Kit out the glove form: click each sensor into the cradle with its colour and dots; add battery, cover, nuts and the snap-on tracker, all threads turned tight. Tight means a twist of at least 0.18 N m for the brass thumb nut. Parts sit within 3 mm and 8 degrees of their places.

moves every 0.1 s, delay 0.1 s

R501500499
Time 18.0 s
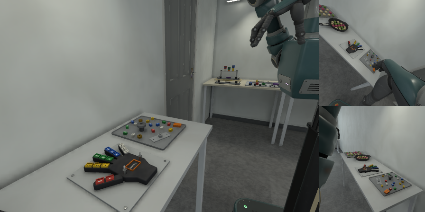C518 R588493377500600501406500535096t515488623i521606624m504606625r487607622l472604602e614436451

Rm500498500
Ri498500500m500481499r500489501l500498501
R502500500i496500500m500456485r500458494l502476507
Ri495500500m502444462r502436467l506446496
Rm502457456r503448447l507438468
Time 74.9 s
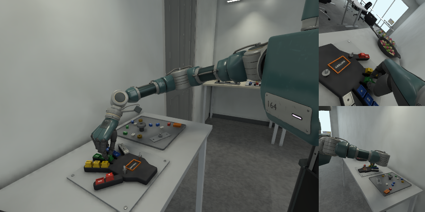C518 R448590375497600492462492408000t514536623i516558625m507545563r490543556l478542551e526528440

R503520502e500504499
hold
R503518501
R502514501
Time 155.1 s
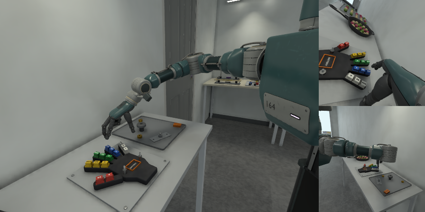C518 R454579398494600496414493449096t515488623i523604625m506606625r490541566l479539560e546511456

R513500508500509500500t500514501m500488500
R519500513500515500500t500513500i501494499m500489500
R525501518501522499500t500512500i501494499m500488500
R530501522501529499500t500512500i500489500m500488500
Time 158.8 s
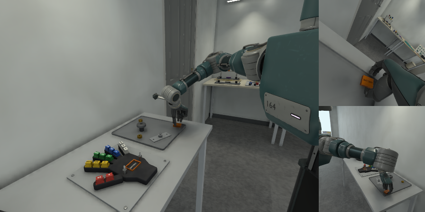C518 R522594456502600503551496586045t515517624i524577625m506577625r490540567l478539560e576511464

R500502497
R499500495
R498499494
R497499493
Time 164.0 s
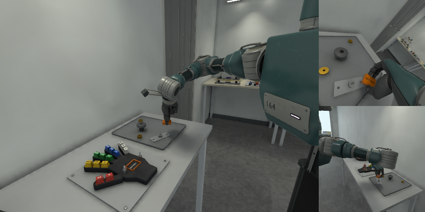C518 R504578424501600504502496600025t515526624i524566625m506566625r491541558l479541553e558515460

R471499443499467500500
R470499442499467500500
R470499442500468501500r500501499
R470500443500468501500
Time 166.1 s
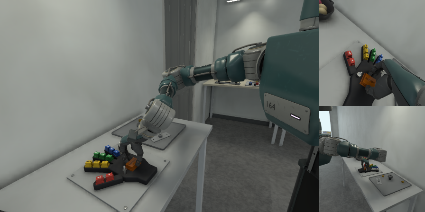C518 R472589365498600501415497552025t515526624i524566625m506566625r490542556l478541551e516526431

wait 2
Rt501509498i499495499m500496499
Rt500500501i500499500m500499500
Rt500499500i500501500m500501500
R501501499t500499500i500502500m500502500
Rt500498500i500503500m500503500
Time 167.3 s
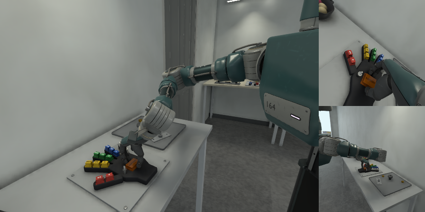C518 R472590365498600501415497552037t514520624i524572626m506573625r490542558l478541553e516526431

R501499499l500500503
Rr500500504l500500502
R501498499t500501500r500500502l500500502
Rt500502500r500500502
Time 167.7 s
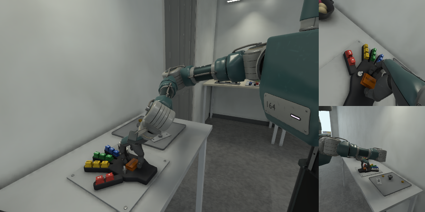C518 R472590365498600501415497552040t515518624i524573626m506573625r490541563l478540557e516526431

R501498499
R501497499r500500501l500499501
R501492500500499501500
R502484502
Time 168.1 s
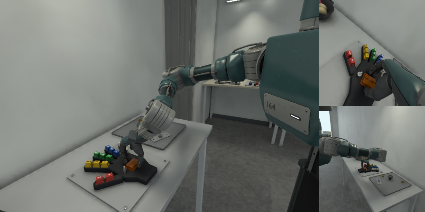C518 R472589365498600501415497552039t515520624i524573626m506573625r490540565l479539559e516526431

R508481513500495500500
R515484530500488500500
R521489546500479500500t500501500i500499500m500499500e558480555
R525494554500472500500t500505499i500497499m500498499e579477559
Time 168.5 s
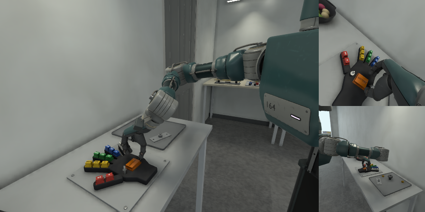C518 R474583369497600501412497547038t515520624i524573626m506573625r490540566l478539560e523522440

R526498556500468500500t500502500i500497500m500498500e593477552
R526500556500466500500t500502500
R523500551500469500500t500507499i499496500m500496500r500500498l501501498
R519499542500474500500t499500500i500499500m501500500r500500501l501500500
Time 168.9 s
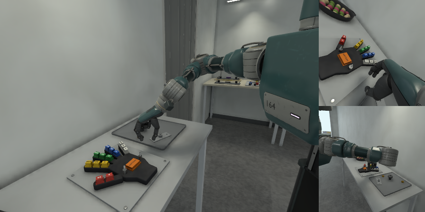C518 R486581396497600500400497500034t515522624i524570625m506572625r490540566l478539560e560512461

R515500536500478500500t500506499i500496499m500497499r500500499l500500499
R514502534500479501500t500498501i500501500m500500501r500500501l500500501
R514506532500480501500i500501500m500499500
R514510531500481501500
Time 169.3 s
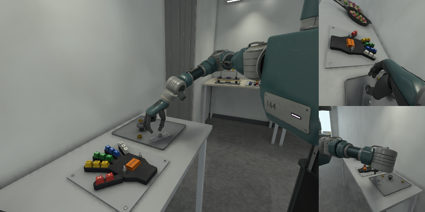C518 R493582413498600498406497466026t515527624i524567625m506569625r490540565l479539559e584508464

R512514526501483500500
R508517516501488500500
R504517506500493500500
R502510501
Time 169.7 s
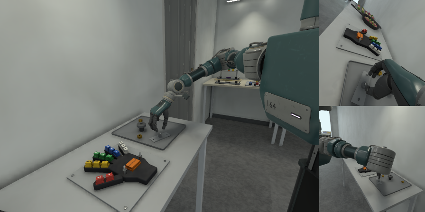C518 R497586424497600498416496446030t515524625i524569625m506569625r490540566l479539559e589507464

hold
hold
hold
hold
R500508498
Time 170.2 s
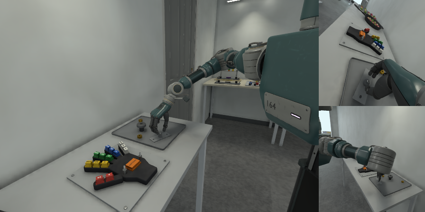C518 R497590425497600497418496443030t515524625i524569625m506569625r490540566l479539559e588507464

R500516499t500503500i500498500m500498500
R500514499t500506500i500496500m500496500
R501507499m500496500
R501502498501499500500t500505500i500496500m500496500
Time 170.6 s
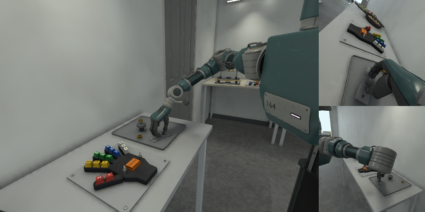C518 R497595425498600497418496443026t515527625i524567625m506567625r490540566l479539560e586508464

Rt500505500i500496500m500496500
Rt500504500i500496500m500496500
Rt500500499i500496500m500496500
Rt500504499i500499500m500499500
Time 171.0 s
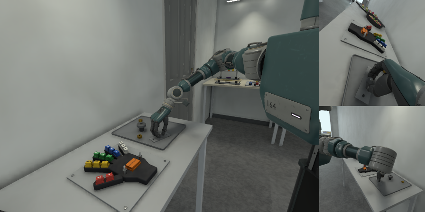C518 R497595425498600498419497442017t515530625i524563626m506562625r490540566l479539560e585508464

Rt501511497i499497499m500497499r500500499l500500499
R501498498t501518495i499495498m499495498r500500497l500500497
R501489498t502519494i499493498m499493497l501500497
R500478496500499501500i499491497r500500497
R496465487500497501500m500492497r500500497l501501498
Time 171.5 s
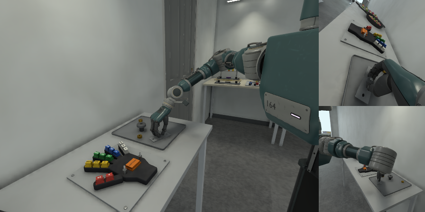C518 R497594425498600498418497442014t515533624i524563625m506562625r490540563l479539557e586508464

R491458475500494500500t501516495i498490497l500500498
R484466459500491499500r500500497l500500498
R478481447500489500500r500500497l500500498
R475492440500488500500t501514495i499492497m500494497l500501498
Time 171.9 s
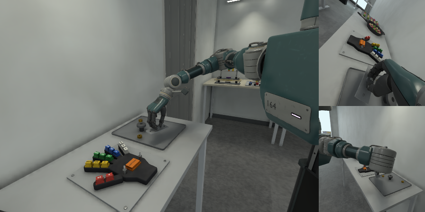C518 R493579415498600498424497436014t515533624i524563625m506561625r490540560l479539555e584508464

R475497438500488500500t501511497i499493498m500495498r500501497l500501498e442507494
R476499438500488500500l500501498e440504489
R476499440500488501500t501513496e440504483
R478501442499489500500t501515496i499492498r499501499l500501499e445506480
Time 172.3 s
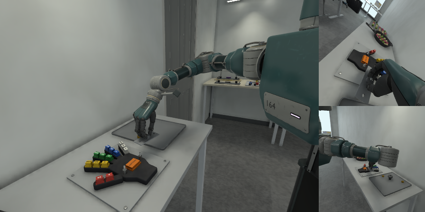C518 R482577389498600497437497423014t515532624i524563625m506561625r491541557l479541552e559511461

R480502447499491500500t501513496i499493498e450506477
R485505460500494500500t501514495i499492497m500494497r499502499e463503481
R491506475500497501500t501516495i498491497m500493497e478504487
R497504489t501514495i498492497m500494497
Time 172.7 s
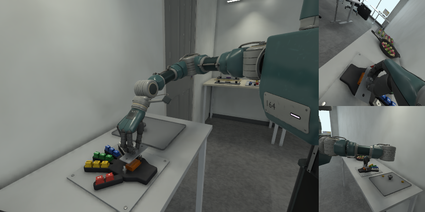C518 R474579367500600497448497415014t515533624i524563625m506561625r490542556l478542551e537513452

Rt501511497i498493498m500495498
R501499499
hold
Ri499493498
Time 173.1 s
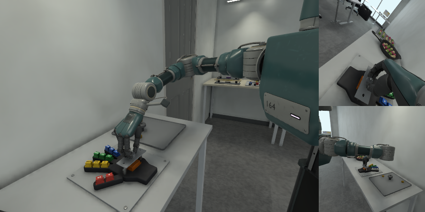C518 R473580365499600497448496415015t515532624i523563625m506561625r490543556l478542551e535513450

hold
R501500500
R501502501500499500500
R501503501
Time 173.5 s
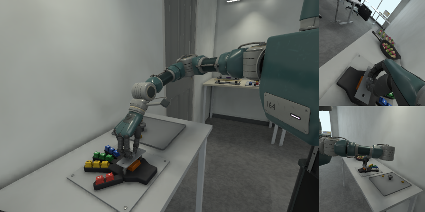C518 R473580365499600497448496414015t515532624i524563625m506561625r490543556l478542551e535513450

R501503500500499500500
R501504499
R501505498
R501506499
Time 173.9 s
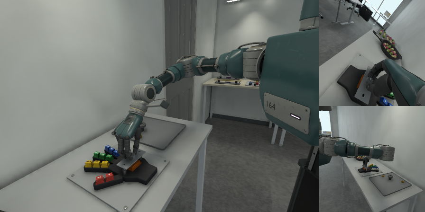C518 R472582365499600496450496414015t515532624i524563625m506561625r490543556l478542551e535514450

R501507499
R501507499
R501507499
R502505499
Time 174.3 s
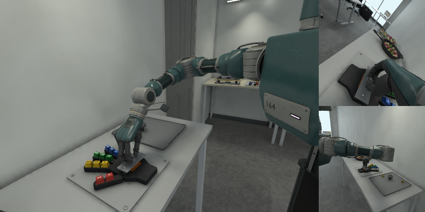C518 R472585365499600496450496414015t515532624i524563625m506561625r490543556l478542551e535515450

R502502499
Rt501513496
Rt501514496i499492498m500494498
Rt501516495i499491497m500493497
Rt501508498i499495499m500497499
Rt500499500i499500500m500499500
Ri500501500m500501500
Rt500498500i500502500m500502500
Rt500498500i500502500m500503500
Rt500497500i500503500m500503500
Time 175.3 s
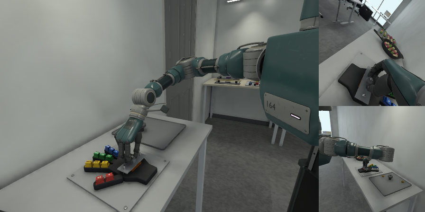C518 R472585365499600496450496414017t515531624i524564626m506562625r490543556l478542551e535516450

Rt500492500i500505500m500506500r500499504l500499501
Rt500491500i500503500l501498505
Rt500491501i500502500m500503500r500498507l500499504
Rt500492501l500499503
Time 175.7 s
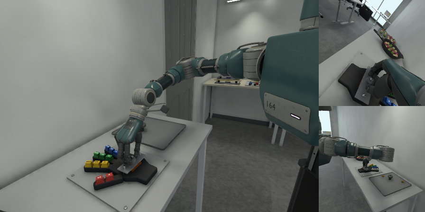C518 R472586365499600496450496414026t515527624i524569626m506568625r490542559l478540553e535516450

Rr500501503l500500502
R502500500r500500502
Rr500500502l501500502
R501500499
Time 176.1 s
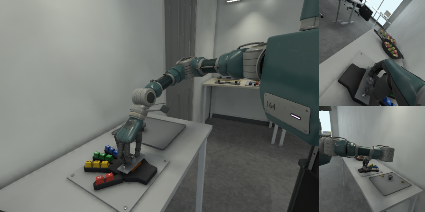C518 R473585365499600496450496414032t515522624i524569626m506569625r490542563l478540556e535516450

R501499499t500498500l500500502
R501498499t500499500r500499501l500500502
R501492499t500501500
R502483499t500503500
R501481511500499500500t500504500
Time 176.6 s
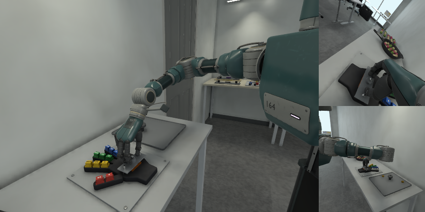C518 R472584366499600496449496414034t515520624i524569626m506569625r490540566l478540559e535515450

R500486531500497500500l501499500
R500493549500495500500t500501500i500501500m500501500
R500497558500492500500
R499499561501490500500e524499511
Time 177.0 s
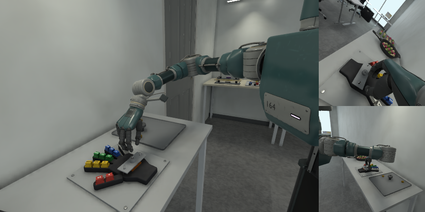C518 R472578378499600496453496412030t515524624i524569626m506569625r490540566l479539559e543514455

R499500561501490500500e519498508
R499499560500490500500e513500505
R500501560500489500500e508501503
R500509555501490500500e500503500
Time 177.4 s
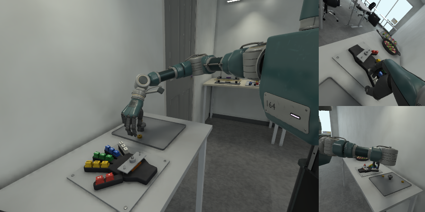C518 R471578401500600496464496407031t515524624i524570626m506570625r490540566l479539559e552513458

R499522543501492501500
R500530527501494500500
R501528512501497500500
R501518502
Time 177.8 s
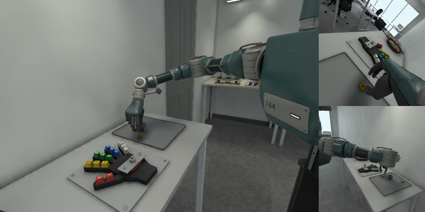C518 R471586424500600496478496403031t515524624i524570626m506570625r490540566l479539559e551516458

R501508499
hold
hold
R501507499
